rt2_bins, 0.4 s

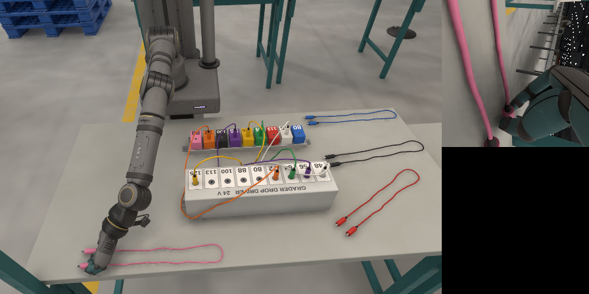R 710 -179 10, 0 -72 -70, 100 -3 3, 1, tips 11 30 104, 13 50 105, 6 37 56. Base. Camera 1026 144 748, -69 4 -72, 6 100 -1

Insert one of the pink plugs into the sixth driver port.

0 128 128 145 128 128 128 255 128 128 128 128 128 128 128 128 127 128 128 128
